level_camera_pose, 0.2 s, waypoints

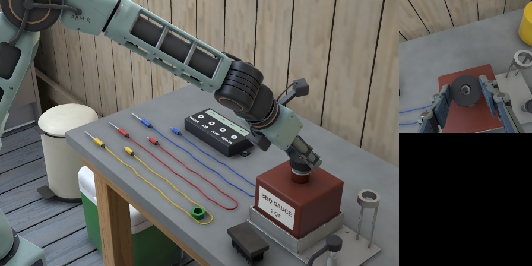R 202 695 1028, 49 77 41, 64 0 -77, 50. Base. Camera 879, 0 53 85, 100 0 0
R550674507549577541564500423050 B500500500

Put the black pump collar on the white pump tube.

R550674507549577542564500424041
